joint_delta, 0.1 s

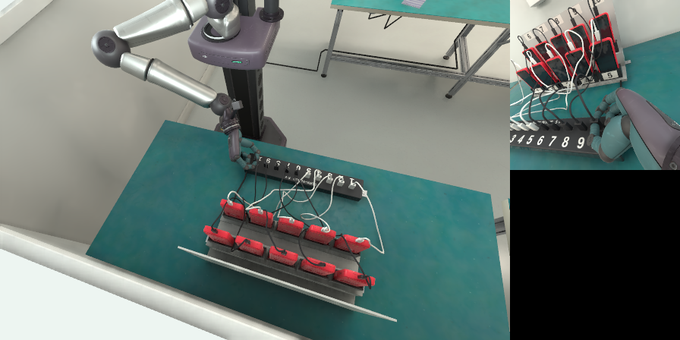R joints 41 95 47 125 -23 -46 -1, 433 235 48, 9 84 -54, 99 -14 -4, 0, tips 17 37 106, 19 55 108, 6 45 63, -11 43 56, -22 42 50. Torso joints 744. Base. Camera 796 372 754, -42 -18 -89, -28 96 -6

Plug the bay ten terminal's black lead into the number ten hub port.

R492484497492502529495501t503519489i504482487m500500500r500500500l500500500 B500500500
